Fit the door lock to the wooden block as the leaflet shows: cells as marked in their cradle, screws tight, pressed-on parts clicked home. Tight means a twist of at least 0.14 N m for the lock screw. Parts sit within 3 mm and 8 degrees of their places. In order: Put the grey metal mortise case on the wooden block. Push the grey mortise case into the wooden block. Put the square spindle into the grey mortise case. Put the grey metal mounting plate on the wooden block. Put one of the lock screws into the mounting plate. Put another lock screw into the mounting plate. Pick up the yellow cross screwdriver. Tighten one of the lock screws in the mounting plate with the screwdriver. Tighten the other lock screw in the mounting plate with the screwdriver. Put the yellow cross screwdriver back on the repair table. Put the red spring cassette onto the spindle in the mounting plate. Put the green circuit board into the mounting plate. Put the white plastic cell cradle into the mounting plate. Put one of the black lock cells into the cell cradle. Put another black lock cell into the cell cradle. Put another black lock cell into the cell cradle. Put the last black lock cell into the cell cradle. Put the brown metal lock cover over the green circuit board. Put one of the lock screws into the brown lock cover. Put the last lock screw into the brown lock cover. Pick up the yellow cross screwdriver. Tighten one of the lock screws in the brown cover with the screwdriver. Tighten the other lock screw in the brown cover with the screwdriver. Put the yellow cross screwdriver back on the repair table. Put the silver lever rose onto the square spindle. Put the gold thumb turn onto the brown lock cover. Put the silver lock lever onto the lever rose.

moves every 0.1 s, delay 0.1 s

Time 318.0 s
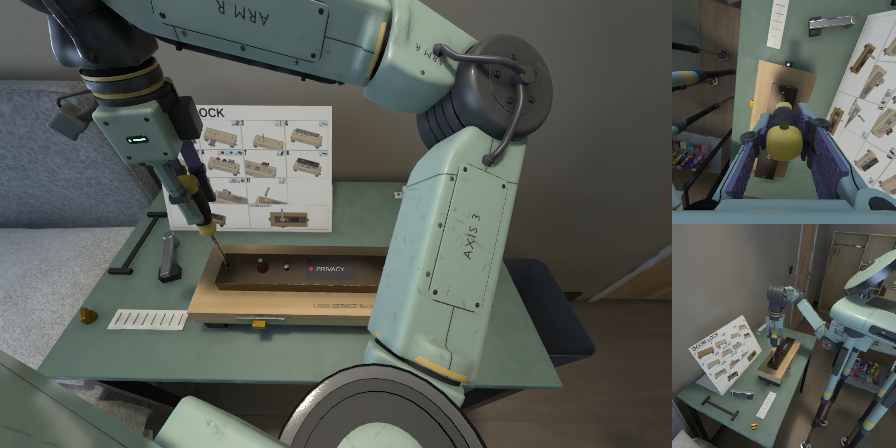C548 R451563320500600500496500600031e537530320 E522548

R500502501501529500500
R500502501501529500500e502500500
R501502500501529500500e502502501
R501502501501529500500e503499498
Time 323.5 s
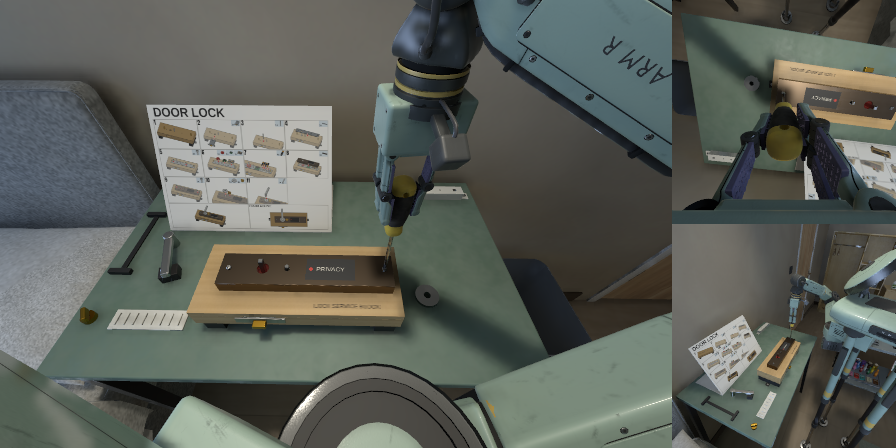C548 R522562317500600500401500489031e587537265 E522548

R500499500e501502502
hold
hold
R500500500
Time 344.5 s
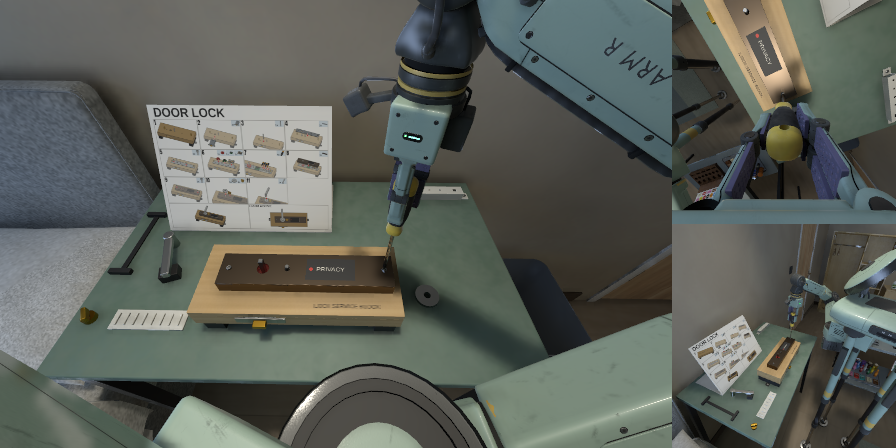C548 R523562318500600501522499597031e587538266 E522548

R499500500500443500500e500501501
R499500499500443499500e499499500
R499500499500444499500e500500501
R500499499500443500500e500499500
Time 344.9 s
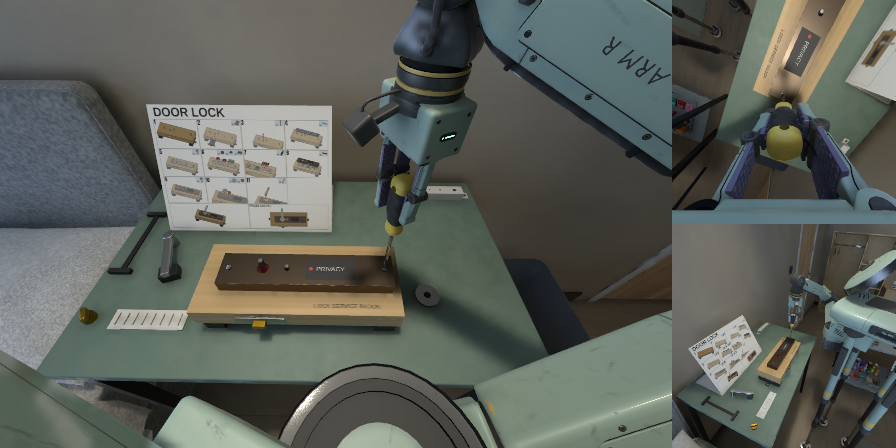C548 R522561318500600501442500581031e587538266 E522548

R500500500500442500500e501501501
R500500499500442500500e500500500
R500501499500447499500e500501501
R500503499500467499500e500499498
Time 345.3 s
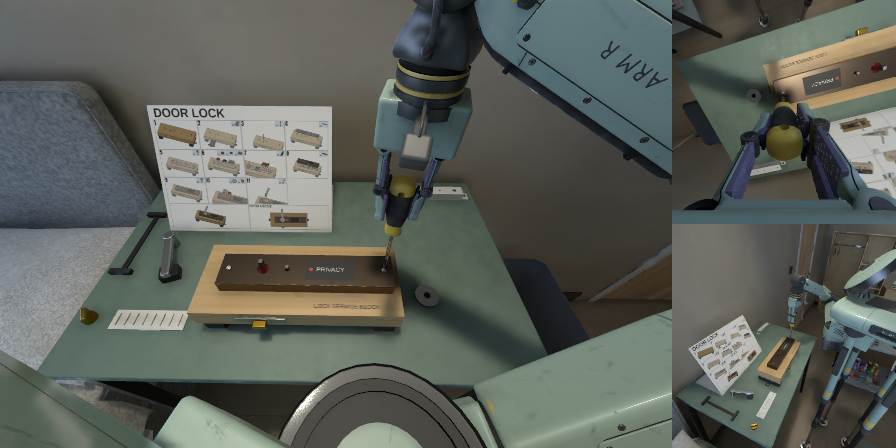C548 R522562317500600501400500500031e587539267 E522548

R500505500500492500500e499495492
R500504501500522500500e496484481
R500502501500545500500e492476476
R500502501500555500500e491478478
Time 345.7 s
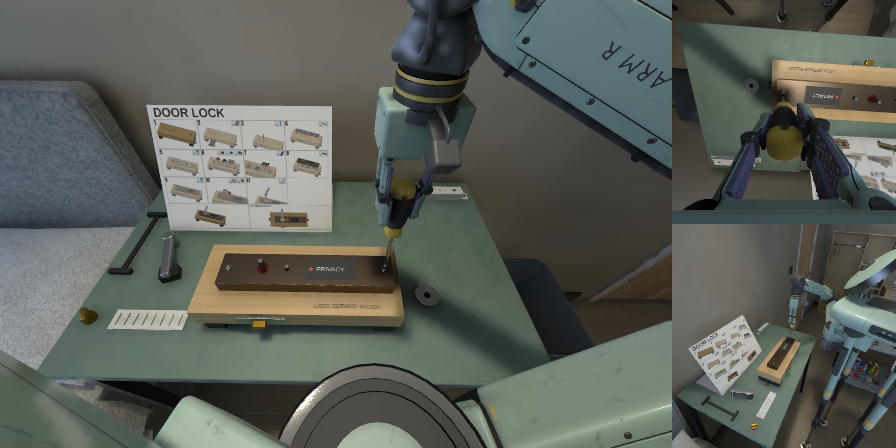C548 R522563318500600500401500513031e585532260 E522548

R500502501500558500500e494486485
R500502501500559500500e498495494
R501502501500559501500e502503501
R501502501500559501500e502503500
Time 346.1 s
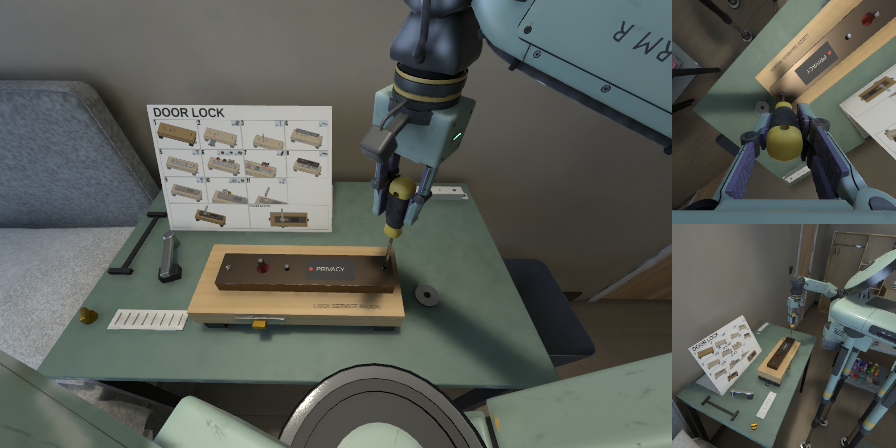C548 R523563318501600500453500588031e584529257 E522548

R501502501501558501500e502503500
R500502500501558500500e501501498
R501502500501558500500e501502499
R501502500501559501500e500501497
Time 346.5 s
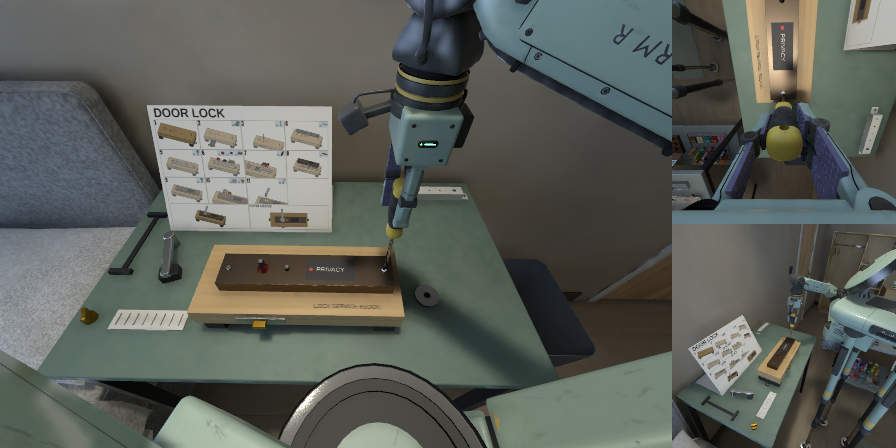C548 R523563318501600500526500597031e584529257 E522548

R501502500501558501500e501502498
R500502500501559500500e500500498
R500502500501558500500e501501499
R500502500501558500500e500500498
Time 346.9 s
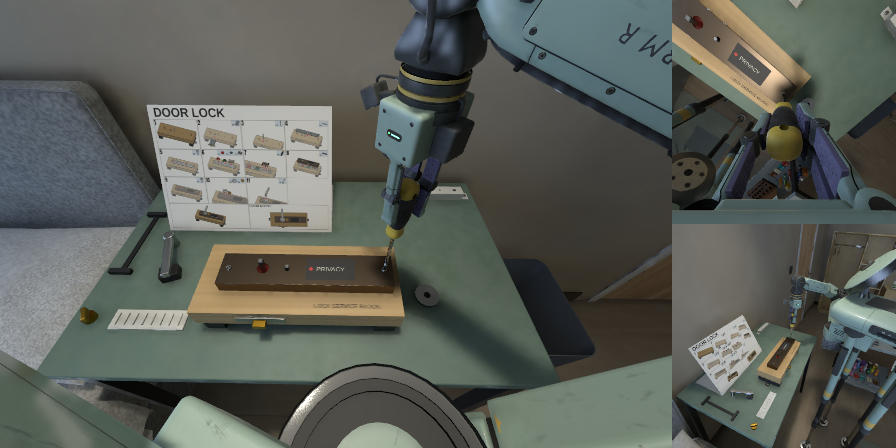C548 R523563317500600500590500543031e584529256 E522548

R500502500501558500500e501501499
R500502500501559500500e500500498
R500502500500558500500e501501499
R500502500500558500500e500499498
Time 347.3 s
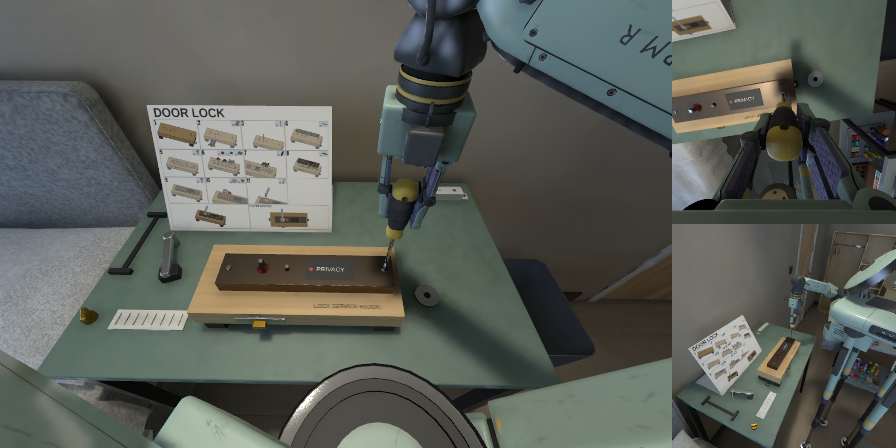C548 R523563317500600500587500451031e584529256 E522548

R500502500500558500500e500500499
R499502500500559500500e501502501
R499502500500554500500e500500499
R500502500500534500500e499499499
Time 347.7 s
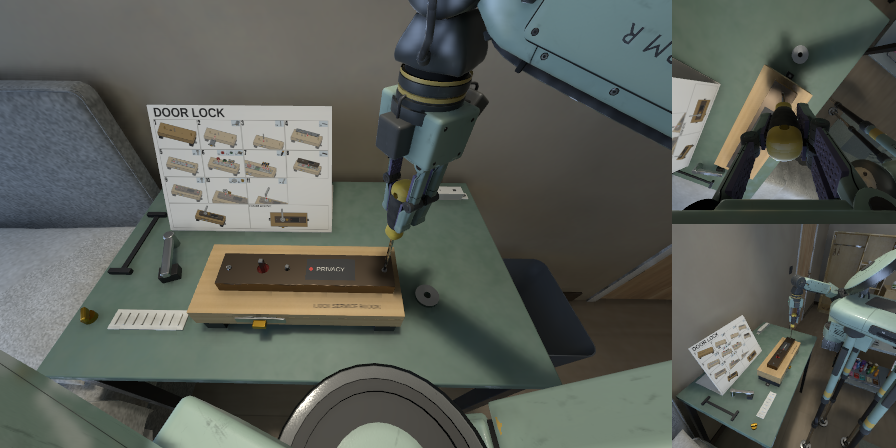C548 R523563317500600500531500405031e583528255 E522548

R500502500500514500500
hold
hold
R500499500
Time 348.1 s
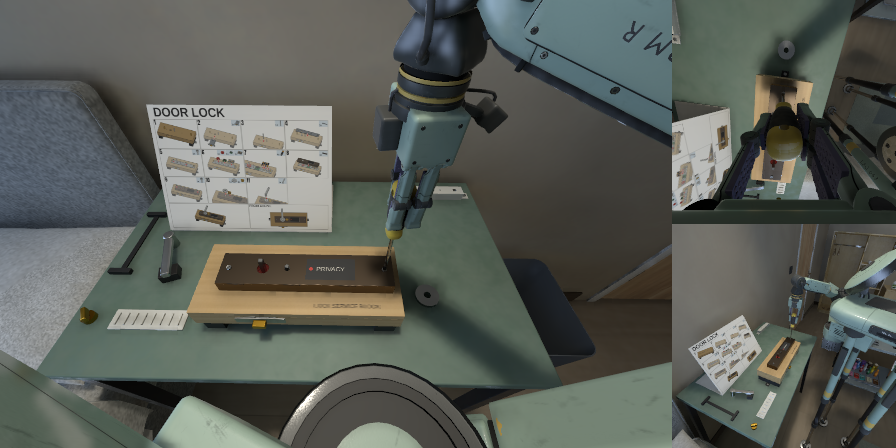C548 R523563317500600500511500401031e583528255 E522548

R500496500500496500500
R501495500500477500500
R501497500500455499500
R501500501500445499500e511530532
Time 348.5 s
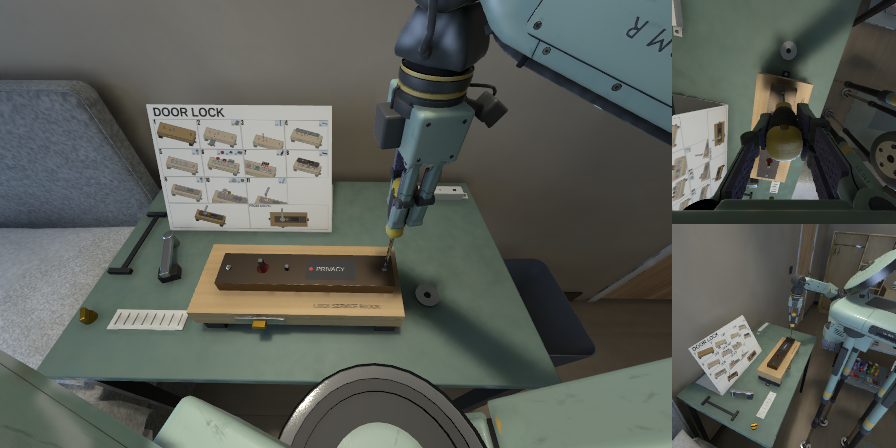C548 R523561317500600500534500406031e586533261 E522548

R500501502500443500500e505516518
R500500501500443500500e501505506
R500500500500442499500e500500500
R500500501500442500500e499498498
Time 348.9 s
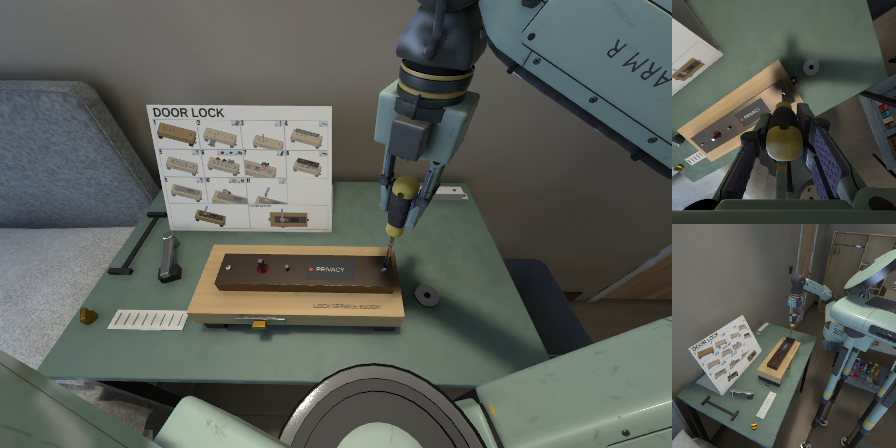C548 R523562317500600501593500464031e587538266 E522548

R500500501500443500500e500499499
R500499501500444500500e500499500
R500500501500443500500e500501502
R500500501500442500500e500500500
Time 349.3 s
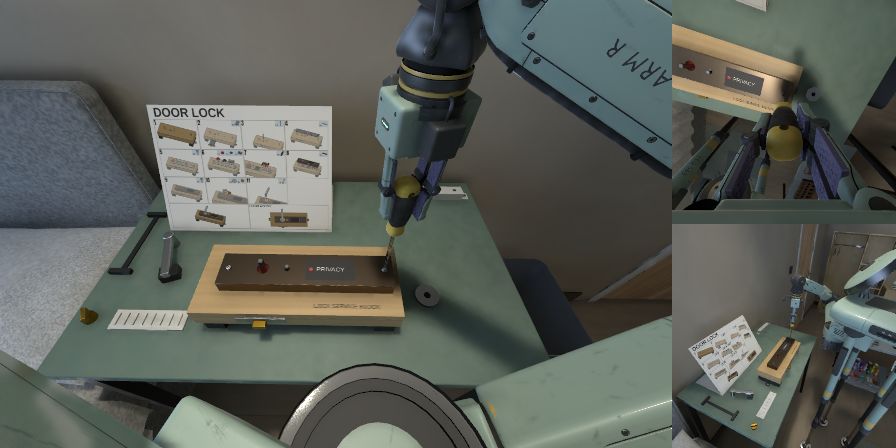C548 R523562318500600501588500547031e587538266 E522548

R499500500500443500500e500500501
R499500500500444499500e499498500
R499500500500444500500e500501502
R499500500500442500500e500501501
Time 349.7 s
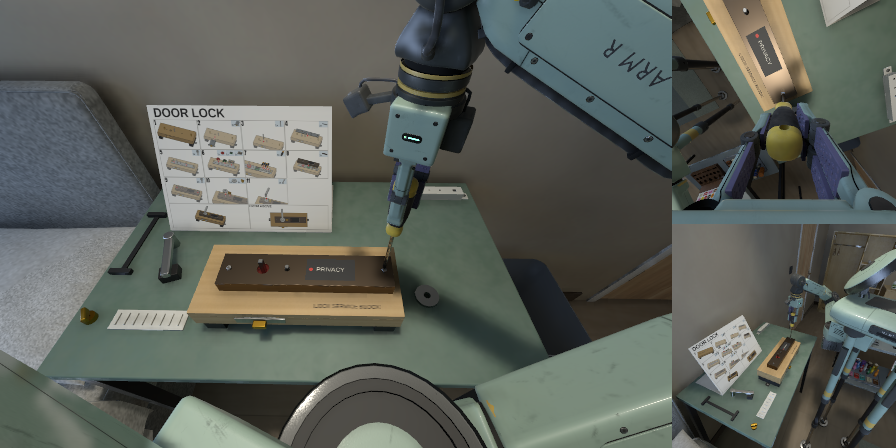C548 R523562318500600500511500599031e587538266 E522548

R499499500500444500500e500500501
R499499500500442499500e499498500
R499500500500443500500e500500501
R499500499500443500500e500500499
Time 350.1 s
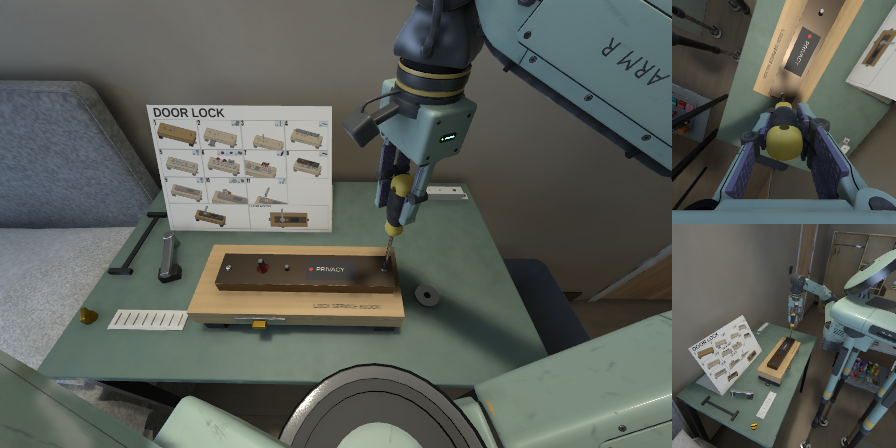C548 R523562318500600501441500581031e587538267 E522548

R500500499500442500500e500501501
R500500499500443499500e500500500
R500501499500446500500e500501501
R500503499500467500500e500499497
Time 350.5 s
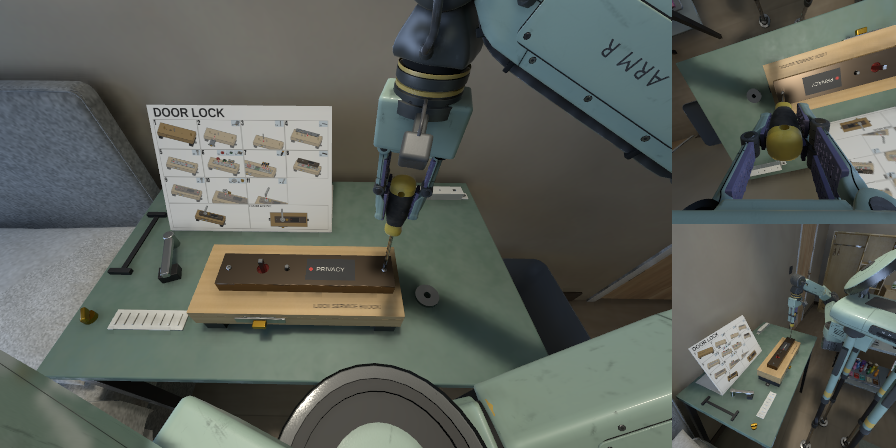C548 R522562317500600500400500508031e587539267 E522548

R500505500500489500500e500497494
R500504500e499497496
Re500499498
hold
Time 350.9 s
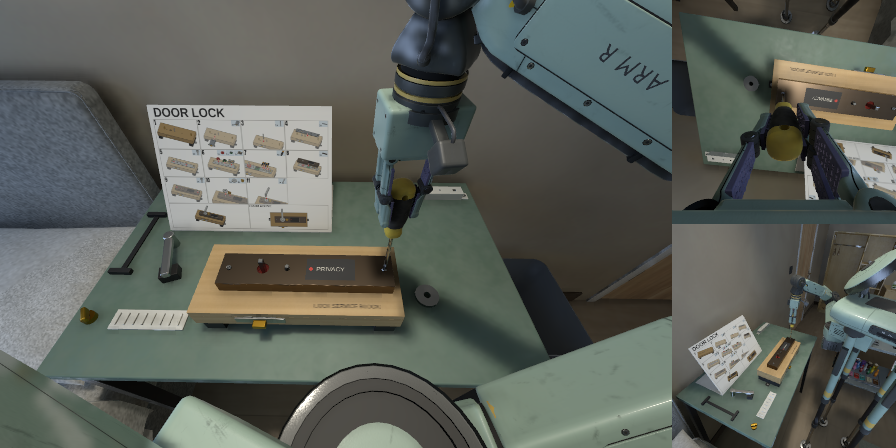C548 R522563317500600500401500489031e587537265 E522548

hold
R500502501500522500500
R500502501500544500500e491474473
R500502501500553500500e490475474
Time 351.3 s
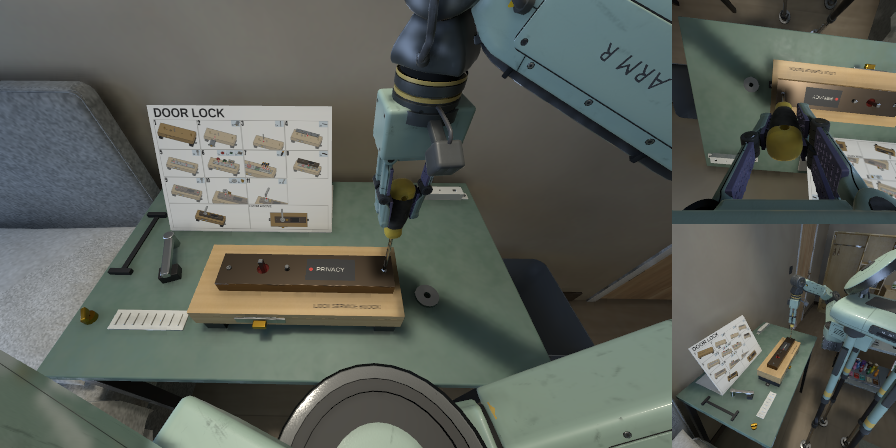C548 R522563318500600500401500511031e585532260 E522548

R500502501500553500500e496490488
R500502501500553500500e500500499
R501502501500553501500e502504501
R501502501501554501500e501500497
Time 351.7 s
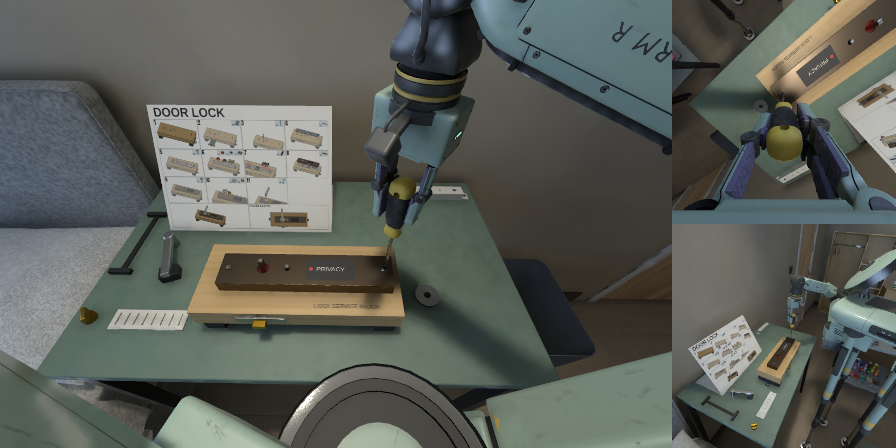C548 R523563318501600500444500583031e584529257 E522548

R501502500501552501500e500499495
R500502500501543500500e501502499
R500502501500534500500e501501500
R501502501500530501500e501502501
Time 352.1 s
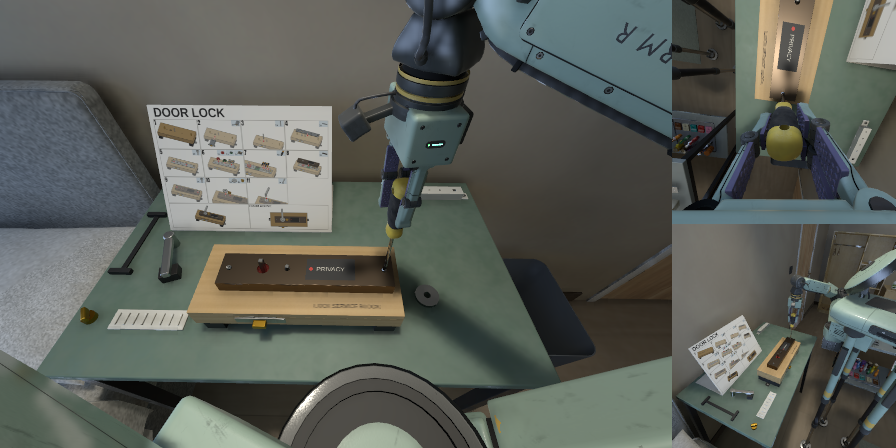C548 R523563318501600500506500600031e583528257 E522548

R501502501501528501500e501502498
R500502500501528500500e501503500
R500502501501529500500e501501499
R500502501501529500500e502502500
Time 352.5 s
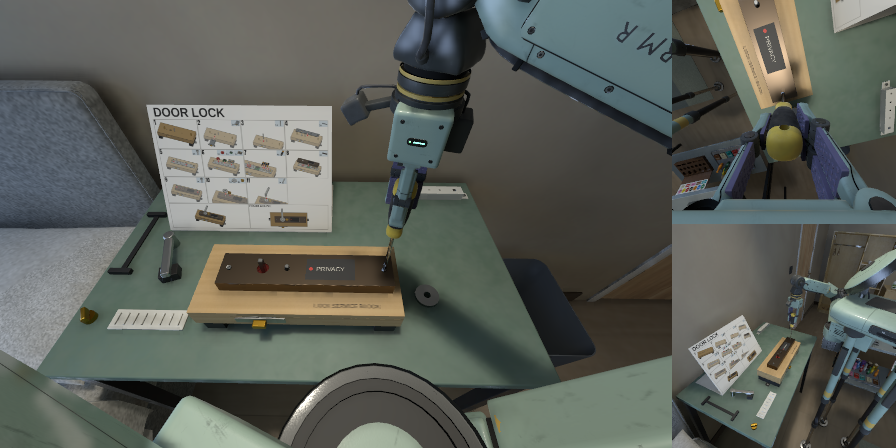C548 R523563318501600500545500589031e584529257 E522548

R501502501501529500500e501500497
R500502501501522500500
R500502501501515500500e501502498
R500500500500494500500e501502502
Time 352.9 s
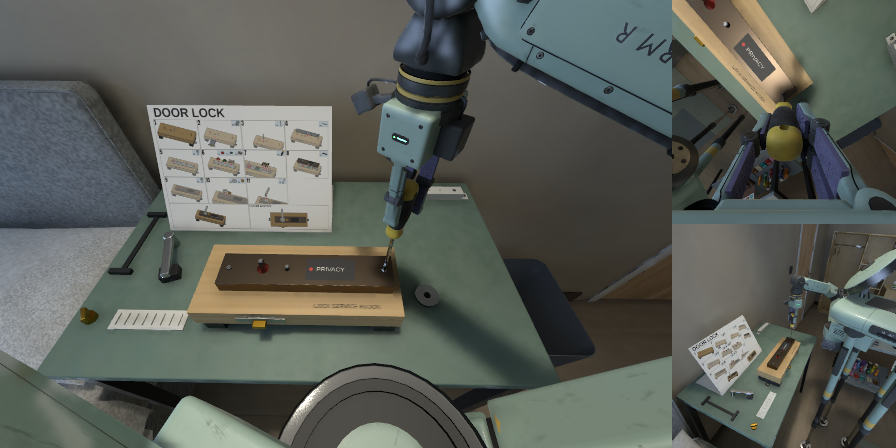C548 R523563318501600500568500573031e583528256 E522548

hold
hold
hold
hold
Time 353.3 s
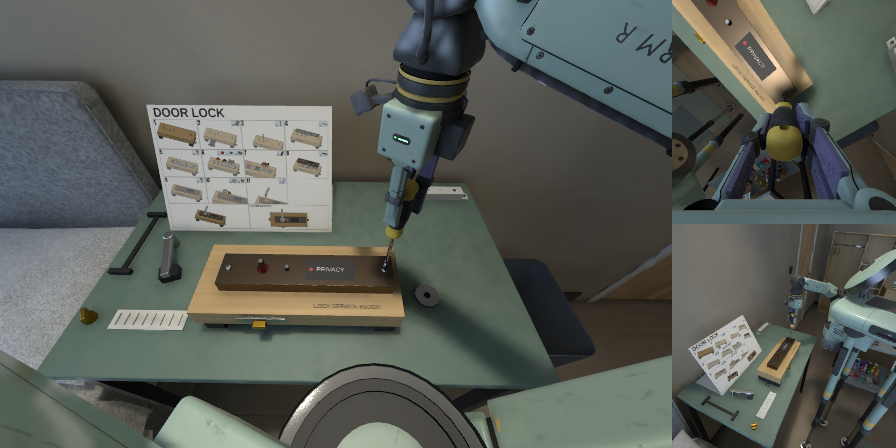C548 R523563318500600500562500578031e584529256 E522548

R500491500
R503483498
R514485490
R528496483500499501500
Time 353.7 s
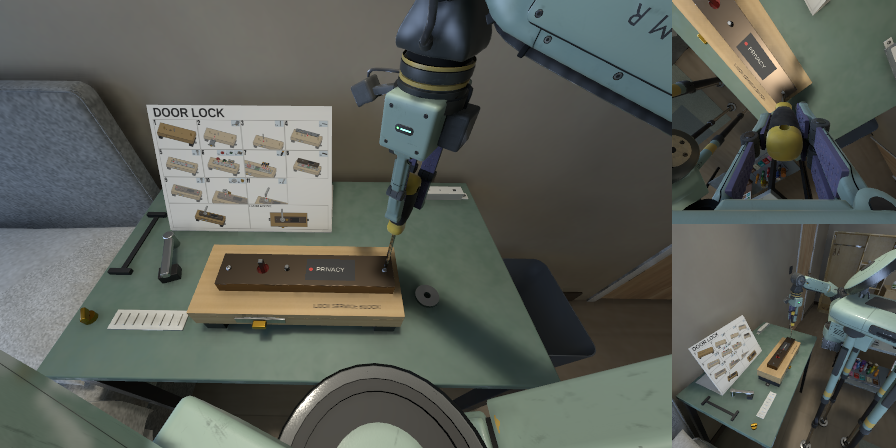C548 R526558316501600500562500578031e584528254 E522548

R540513484501495504500
R545529489501490506500e519539461
R546535492502485509500e509529447
R547536489504482511500e501524440
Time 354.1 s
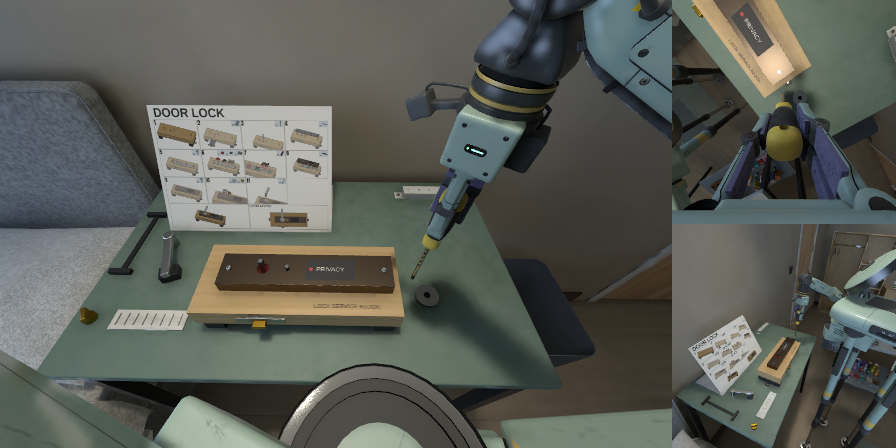C548 R541566311493600501554503584031e590543237 E522548

R538535478506481511500e494523435
R527534466507481511500e489528435
R516531463506483509500e488530445
R508529469505488507500e490533461
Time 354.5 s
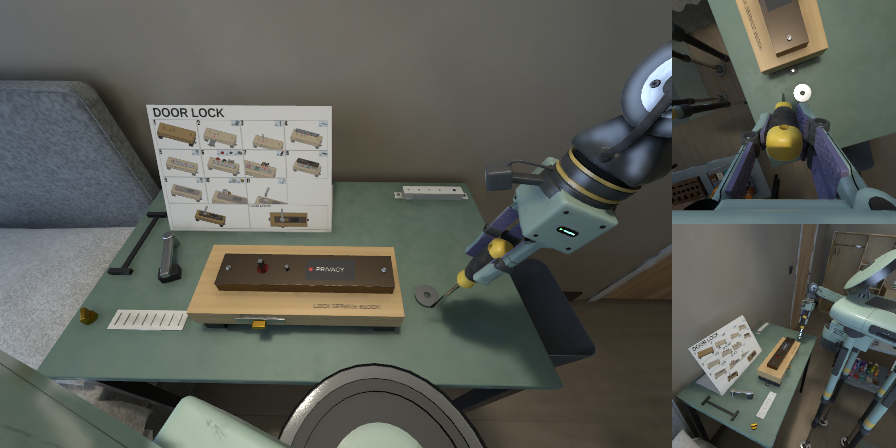C548 R556581300475597506528502596031e587556211 E522548

R503525483502494503500e495525480
R501519494500497501500e499515492
R500510499
hold
